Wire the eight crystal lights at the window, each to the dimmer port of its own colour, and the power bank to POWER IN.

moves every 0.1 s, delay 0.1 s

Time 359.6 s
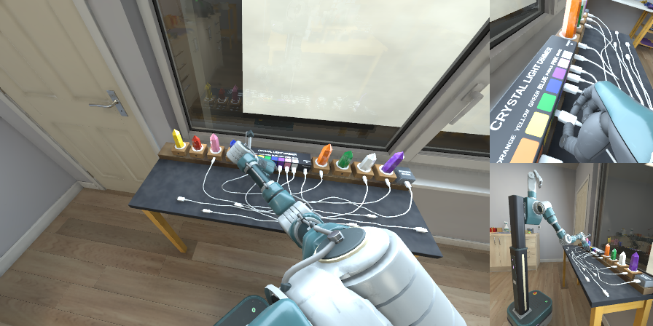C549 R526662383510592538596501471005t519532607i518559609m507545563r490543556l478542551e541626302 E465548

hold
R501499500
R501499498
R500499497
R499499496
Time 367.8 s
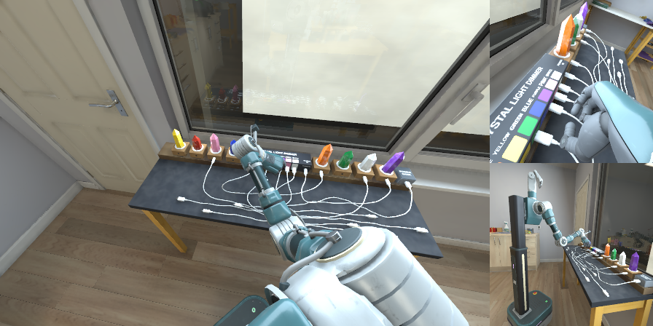C549 R539651374511595528599493486000t519539602i520555603m506543572r490540564l479539558e536633289 E465548

R545499477489484493500t499491504i498509505m500500502l500500501e515511469
R545499476489484492500e518509470
R546499477489484492500e527506472
R546499476489484493500
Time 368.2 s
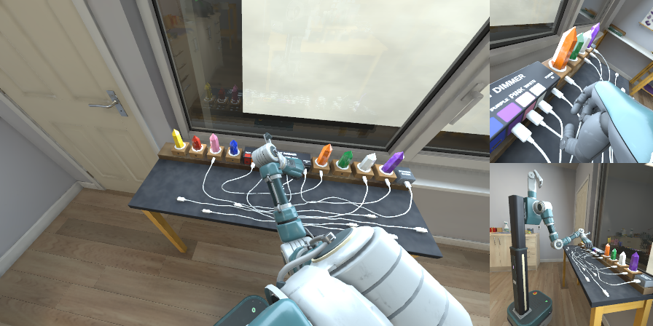C549 R555651366514597518598484508008t517530606i518564608m506543574r490540566l478539559e544637277 E465548

R546500477490484494500
R546499476490484494500
R545499476489484493500
R545499476489484493500e545487469
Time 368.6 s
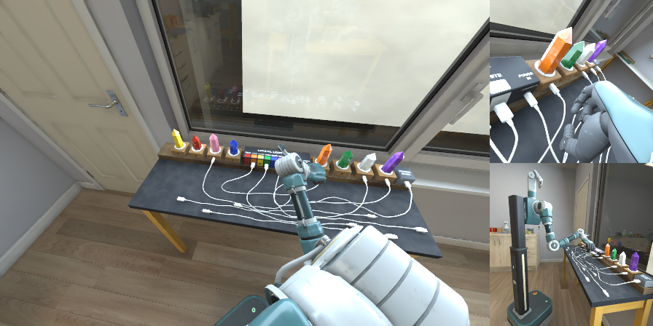C549 R574650356519598508592479533009t517530606i518564608m506543574r490540566l478539559e560636265 E465548

R545500477489483493500
R546500477490483494500
R545500476490484494500
R545499476490484493500
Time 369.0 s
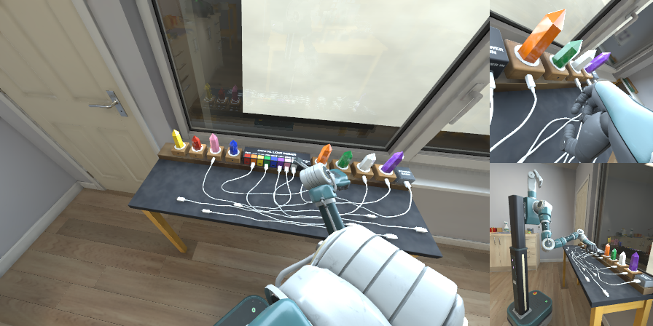C549 R593651347527596499580478556009t517530606i518564608m506543574r490540566l478539559e577629252 E465548

R544500476489484493500
R544500476489484493500e533470468
R545500476489484494500e531467468
R545501476490484494500e528465470
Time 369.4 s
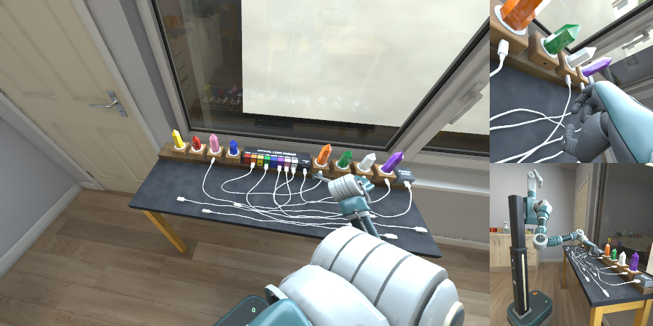C549 R611650338537592492563481576009t517530606i518564608m506543574r490540566l478539559e590617238 E465548

R544504476490484494500
R538510479490484493500e515474477
R529520483489484493500e504488484
R517527489489483493500e501495491
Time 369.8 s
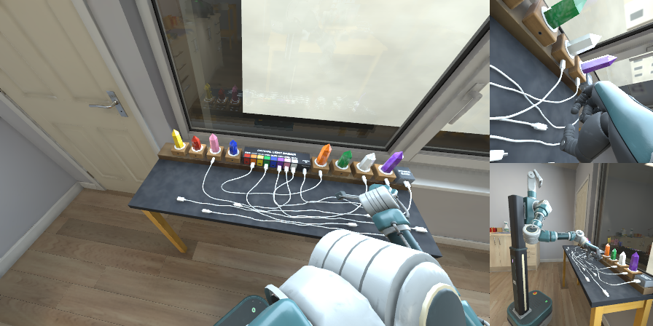C549 R628653330547587489542489590009t517530606i518564608m506543574r490540566l478539559e595607229 E465548

R506530495489483494500e498502497
R500527499491486495500e496506501
R497523500494490496500
R497515500497494497500
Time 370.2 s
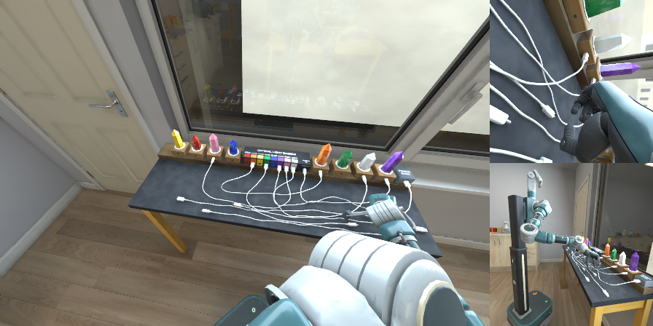C549 R632664328556582488522499598009t517530606i518564608m506543574r490540566l478539559e594608228 E465548

R498507500
R499502500
hold
hold
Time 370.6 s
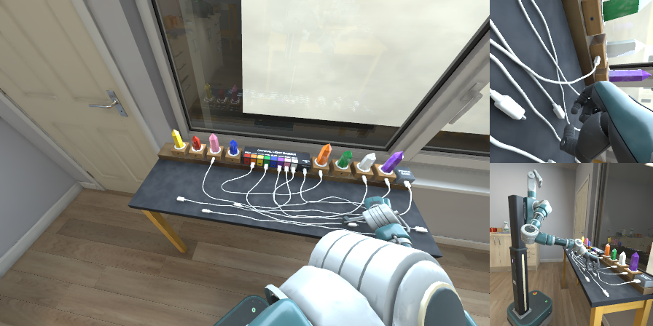C549 R632667328558581489518501598009t517530606i518564608m506543574r490540566l478539559e594608228 E465548

hold
hold
R498499501
hold
hold
R498499501
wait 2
R499500500
R498501501
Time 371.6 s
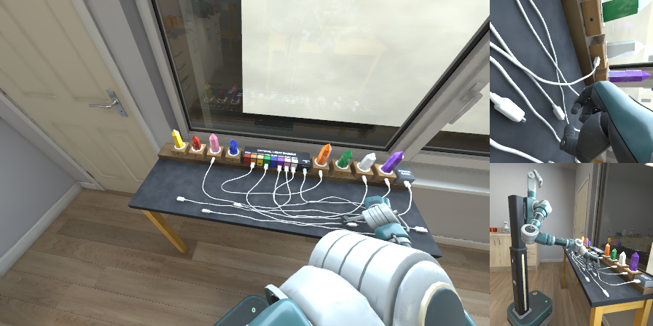C549 R632667328558581489518501598009t517530606i518564608m506543574r490540566l478539559e594609228 E465548

R497503502499499500500
R496504503
R495504504500498500500
R495504504
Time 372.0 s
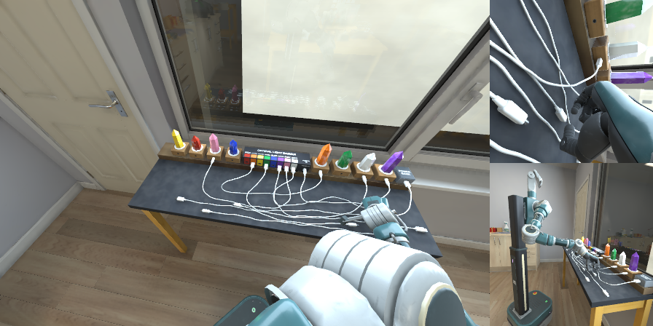C549 R631668329558581489517501599009t517530606i518564608m506543574r490540566l478539559e594609230 E465548

R496504503
R497504502499499500500
R498504501
R498505500500498499500
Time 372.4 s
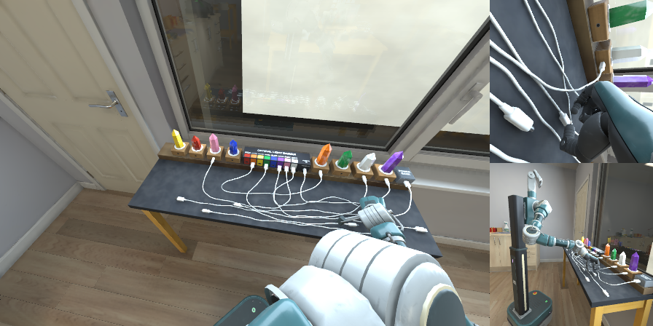C549 R630670330558581489515502599009t517530606i518564608m506543574r490540566l478539559e594610230 E465548

R498505500
R498505500
R498505500
R499506500
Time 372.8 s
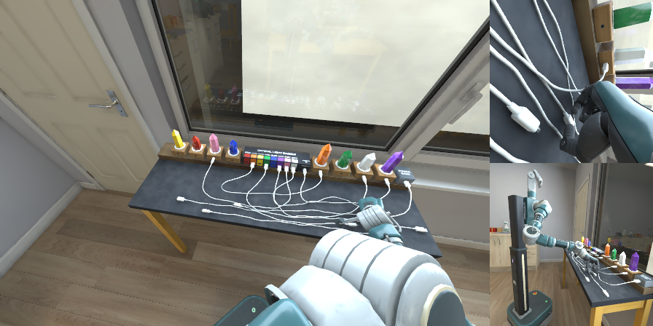C549 R630672330559580491514501599009t517530606i518564608m506543574r490540566l478539559e593611230 E465548

R499506500
R499506500
R498505500
R499499500
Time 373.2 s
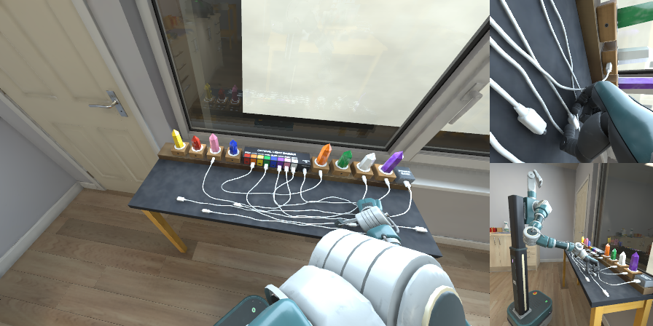C549 R630674331559580491514501599008t517530606i518564607m506543574r490540566l478539559e592612231 E465548

hold
R499499500
hold
hold
hold
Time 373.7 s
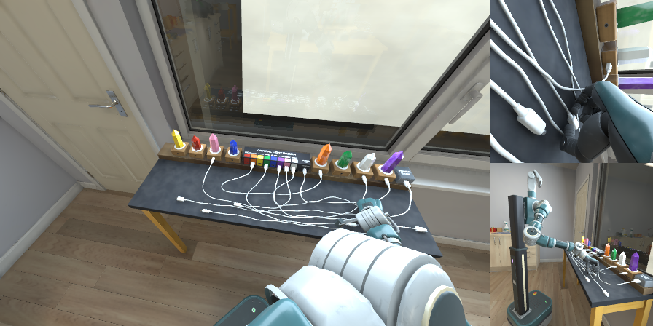C549 R630674330559580491514501599009t517530606i518564608m506543574r490540566l478539559e592612231 E465548

R500499500t500505500i500495500
R501498500
Ri500495500
Ri501495500
Rt500497500i500499499
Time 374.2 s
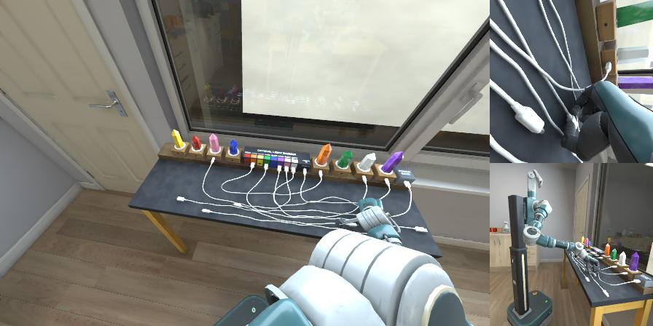C549 R630673330559580491514501599002t517534606i518560608m506543574r490540566l478539559e593611231 E465548

Rt501507496i502490495m500500498r500500499l501500499
Rt502517490i503483488m500500497r500500497l501500497
Rt503523486i505479485m500500497
Ri504478484m500500497r500500497l501500497
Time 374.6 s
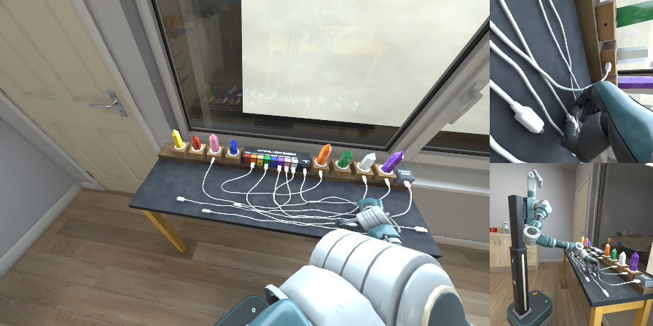C549 R630673330559580491514501599001t518535606i519557608m506543572r490540564l479539557e593611231 E465548

Rt503523485i504478484m500500497r500500497
Ri505477483m500500497l500500498
R499494500m500500497r500500497l500500498
R499484500
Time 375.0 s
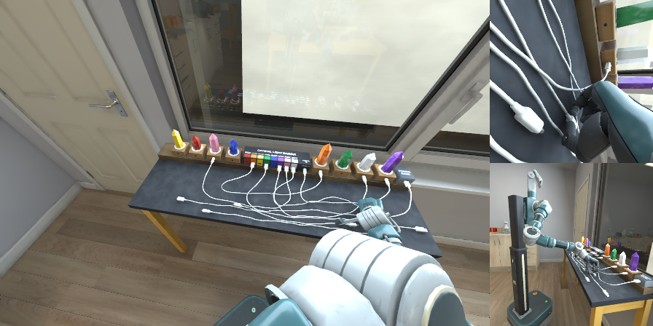C549 R630673330559580491514501599000t517535606i519558609m506543568r490540561l479539555e593611231 E465548

R500477499500495500500t503524483i505476482m500500497r500501497l500501498
R499477498499488501500e517474491
R499477498499483501500e518471489
R498477500499481501500m500501498r500501499l500501499e516470489
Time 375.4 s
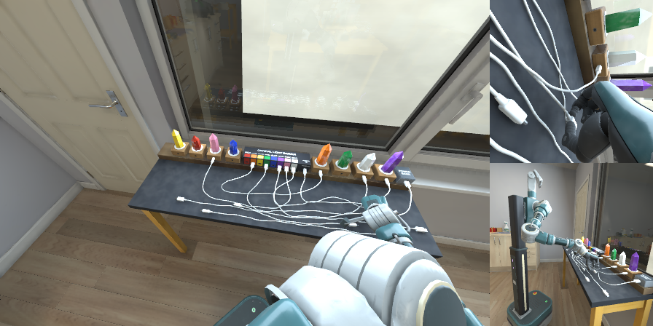C549 R630665330559581496504502600000t517535607i519557609m506543565r490541558l479540552e598603227 E465548

R497477503500481501500e516470493
R494478507500481501500e517468498
R490481512500481501500i505476481m500501499r499501499l500501499e519469505
R488486516500480501500e516476510
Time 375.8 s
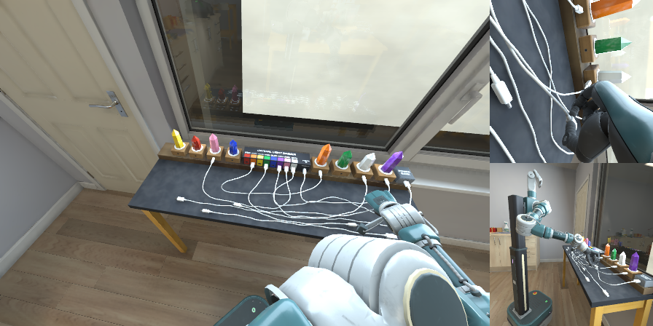C549 R628655334556581513474502596001t517536607i519557609m506545563r490542557l478542551e605590225 E465548

R487492518499480501500e512486514
R487495519499481501500e509492515
R486497519500481500500e508495517
R486499519500481500500e508495519
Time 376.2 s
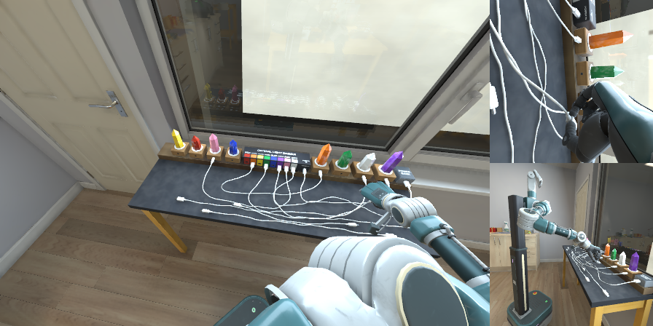C549 R623653340550582526451503587001t517535607i519557609m506545563r490542556l478542551e608586230 E465548

R486501519499481501500e508495521
R486500520499481501500e506501523
R487500519499481501500e501511521
R487500518499480500500e496520519
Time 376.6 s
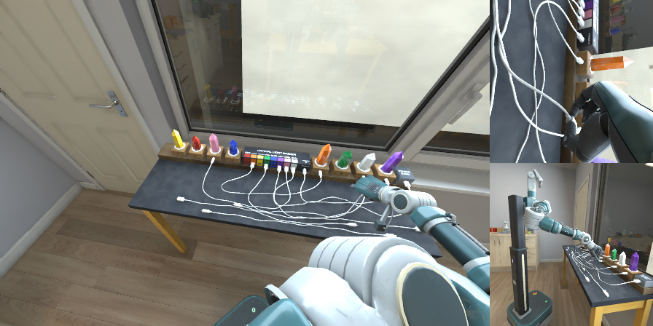C549 R617653348541583538430502571001t517535607i519557609m506545563r490542556l478542551e610587238 E465548

R488500517500480501500e493525520
R488501516500480501500e491527522
R490501515499480501500e491525525
R491500514499480501500e493518528
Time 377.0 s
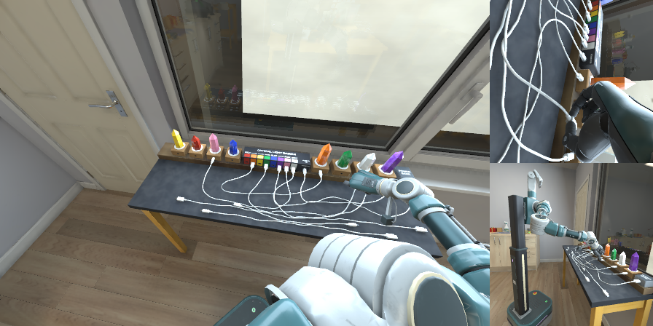C549 R612653356526584548411501546001t517535607i519557609m506545563r490542556l478542551e607596245 E465548

R493501512499481501500e497509530
R495501511499481500500
R497501512499484500500
R499501514499490500500
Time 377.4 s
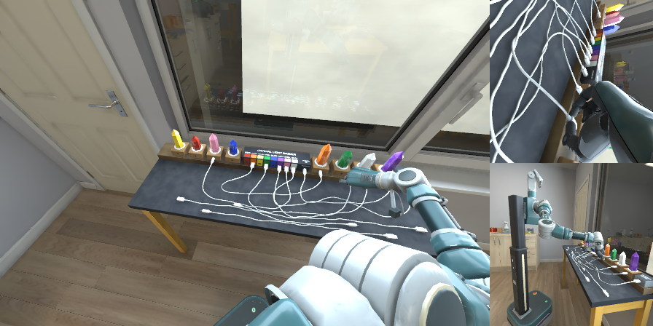C549 R610654360513584553403500524001t517535607i519557609m506545563r490542556l478542551e606599256 E465548

R499501511
R499500506
hold
hold
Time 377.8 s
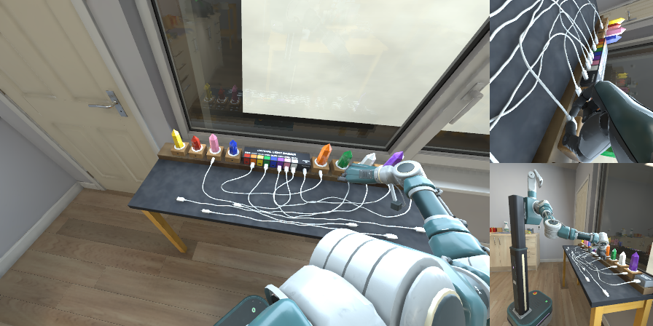C549 R610654364509585553402500518001t517536607i519557609m506545563r490542556l478542551e606598260 E465548

hold
hold
R498504501502500500500
R498508503503499499500
R497511504504499499500
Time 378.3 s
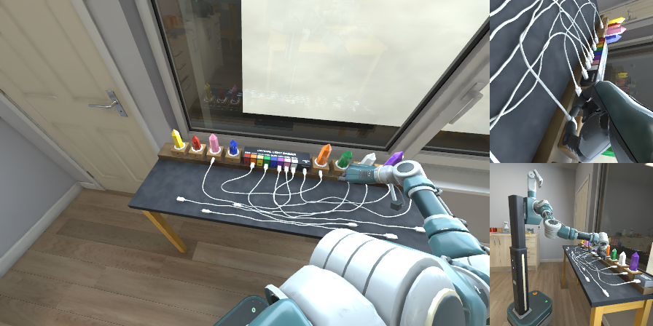C549 R609655365510584554402500518001t517536607i519557609m506545563r490542556l478542551e605600261 E465548

R497511505503499499500
R497511504503499500500
R498509504503499499500
hold
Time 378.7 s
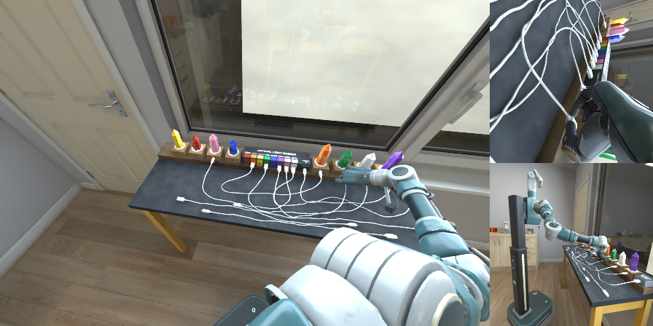C549 R609659367509581558401499516001t517535607i519557609m506545563r490542556l478542551e603603262 E465548

hold
R499499500501500500500
hold
hold
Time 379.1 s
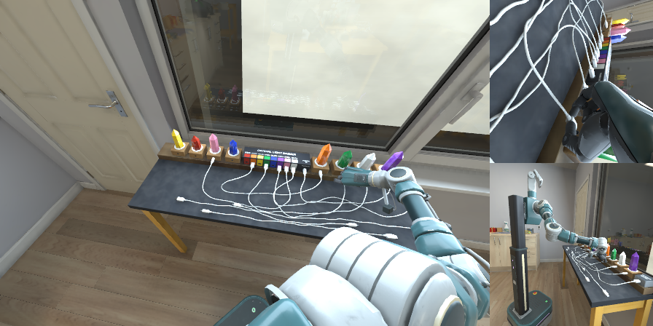C549 R609660367510580559401500516001t517535607i519557609m506545563r490542556l478542551e603604262 E465548

hold
R499499500500501500500
R499499501500502500500
hold
R499500500
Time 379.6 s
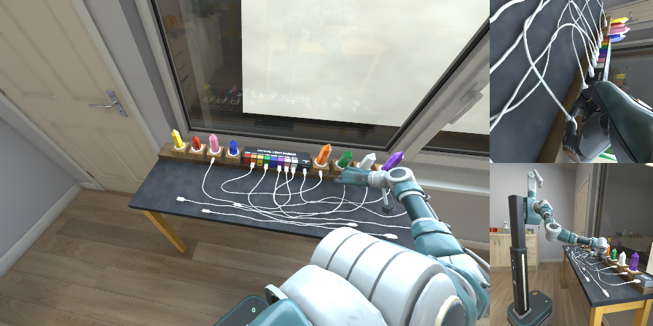C549 R609660368511580559402500518001t517535607i519557609m506545563r490542556l478542551e602604262 E465548

hold
hold
hold
R499499501501499500500
R500499502
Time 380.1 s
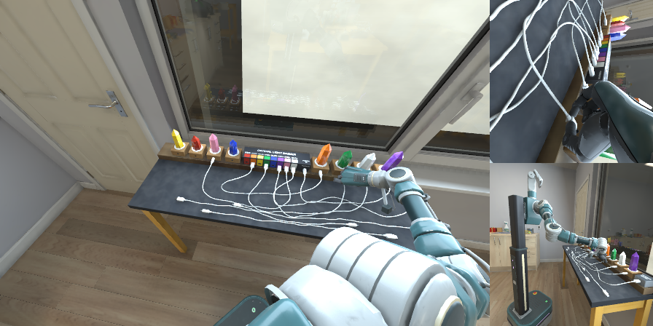C549 R609660368510580560402500518001t517536607i519557609m506545563r490542556l478542551e602604263 E465548

R500499503
R500499503
hold
R499500502
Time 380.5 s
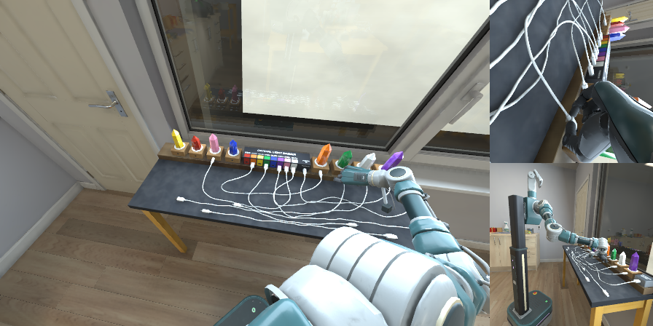C549 R609660369510579560401499517001t517536607i519557609m506545563r490542556l478542551e602604264 E465548

R499500503
R500499503
R500498503
hold
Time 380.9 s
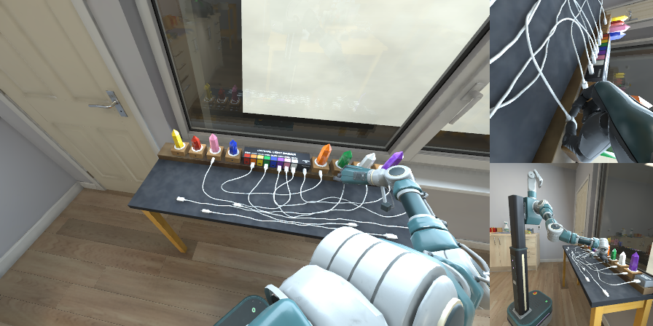C549 R610660370510579560401499517001t517536607i519557609m506545563r490542556l478542551e602604265 E465548

R499499502
hold
hold
R499499502500499499500t505527480i506474477r500501499
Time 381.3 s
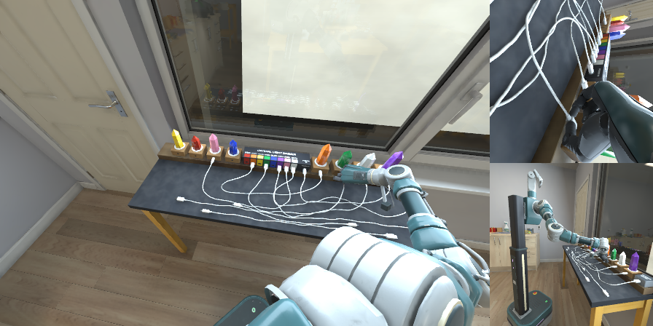C549 R610660371510579560401499517001t517536607i519557609m506545563r490542556l478542551e602604266 E465548

R499499503t505527479i506473476
R499499504500498500500
R499499506500497500500
R499498507500497500500
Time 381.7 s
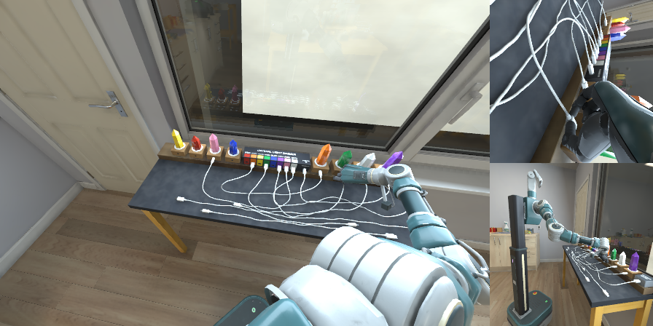C549 R610660372508580560401499514001t518536606i519558609m506545563r490543556l478542551e602604268 E465548

R499498508501497500500
R500499507501497500500
R500499507500497500500
R499499507
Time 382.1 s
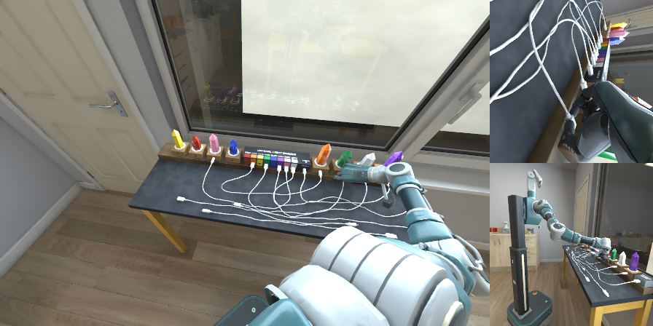C549 R610660373506579561401499510001t520536606i519558609m506545563r490543556l478542551e602603271 E465548

hold
hold
hold
hold
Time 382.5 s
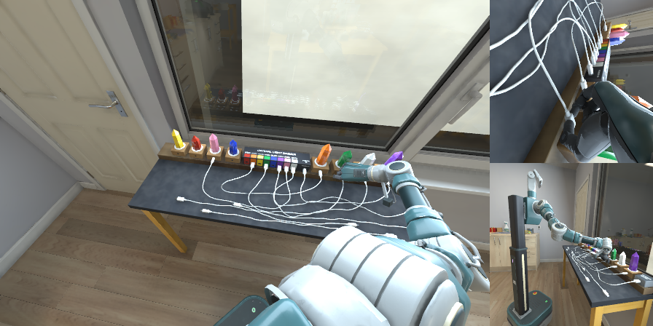C549 R610660374505579561400499510001t520536606i519558609m506545563r490543556l478542551e601603272 E465548

hold
hold
R498500501t500517490i503483489
R498500500t500502499i500498499
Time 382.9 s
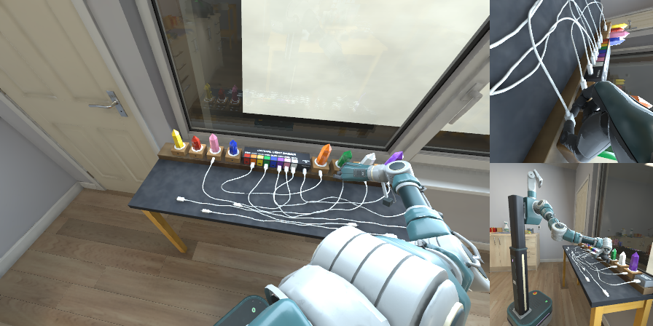C549 R610660374505579561400499510001t520536607i519557609m506545563r490543556l478542551e601603272 E465548

R498500499t500499500i500501500
R498499498t500498500i500502500
R498500494500501500500t500498500i500502500
R498501490500503500500t500497500i500503500
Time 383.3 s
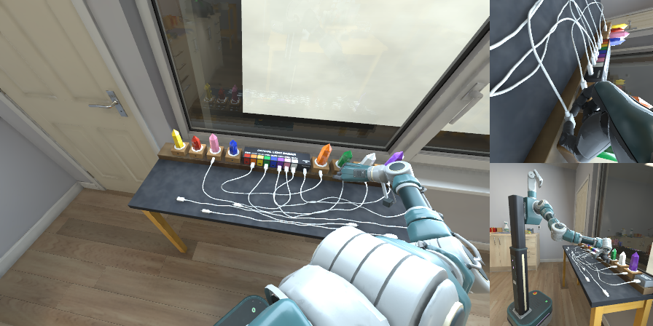C549 R609660373506579561401499510004t520533607i519560609m506545563r490543556l478542551e602603270 E465548

R497501488499504501500t499495500i499505500m500499504r500499502l500499501
R497500488499505501500t498497500i499504499m500499506r500498506l501498505
R498499493499503501500i499502499m500500506r500499504l500498504
Rm500500506r500498504l501498505
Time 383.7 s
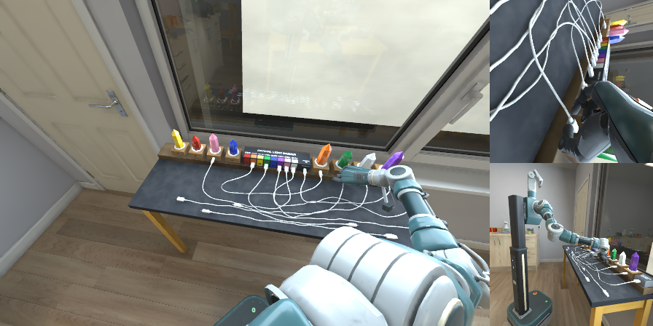C549 R609661369508580559401498516009t519530607i518564608m506544568r490541560l478540555e602604264 E465548

Rt499501500m500499505r500499505l501499504
Rm500500502l501499504
Rm500500502l500500502
R498500499t500505500i501495500m500500502r500500502l500500501
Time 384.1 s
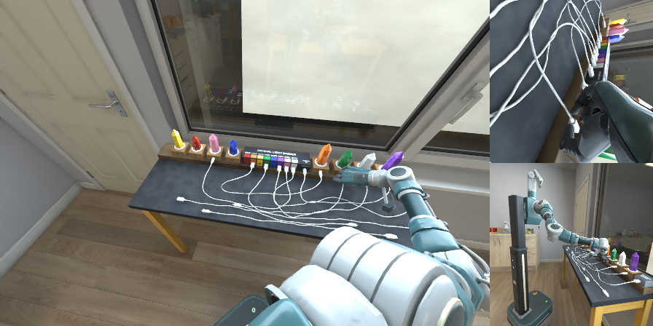C549 R609661369508580559401498516009t518531607i518564608m506544572r490540565l479539559e602604264 E465548

R498500498
Ri501495500
R499500498i500496500
hold
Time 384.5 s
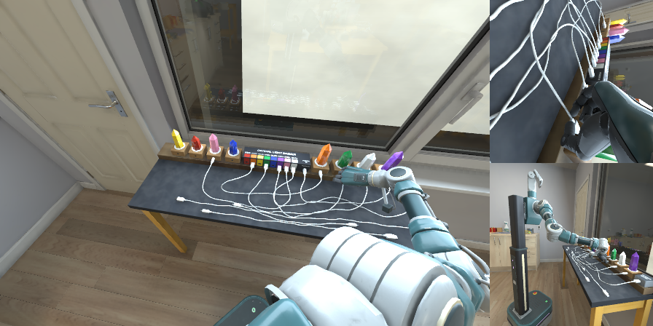C549 R609661368508580559401498516001t518535607i519558608m506543574r490540566l479539559e602604264 E465548

Rt500501500
R500499501t499498499i500499499
R501499502t500502498i501495498m500500499r500501499l500500499
R501499504t501508495i502490495m500500497r500500497l501500498e501497508
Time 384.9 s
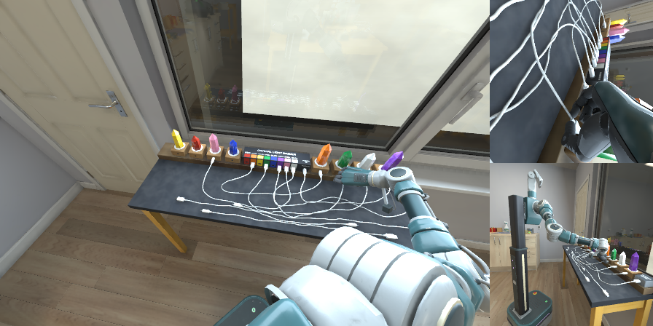C549 R609661369508580559401498516000t518535606i519556607m506543574r490540566l479539559e602604265 E465548

R500500504t502514493i503487492r500500497l501500497e501497509
R500499505t501511494i502490494m500500497r500500497
R499498507t500505498i501497499m500500497r500500497l501501497
R499499505t500501500i500501501m500500497r500500497
